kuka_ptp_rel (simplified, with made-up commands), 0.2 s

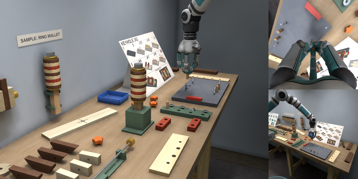R joints 34 42 93 1 46 -19, 541 -323 971, 0 1 -100, 96 -27 -1, 6, tips 0 -11 146, 10 -4 146, 6 9 146, -7 9 146, -10 -3 146. Torso joints 777. Base. Camera 206 933 1309, 42 -85 -32, -90 -44 -1

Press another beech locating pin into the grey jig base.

PTP_REL {A1 3.26, A2 5.79, A3 -8.80, A4 -0.48, A5 3.05, A6 0.56}
GRIP(4.3)
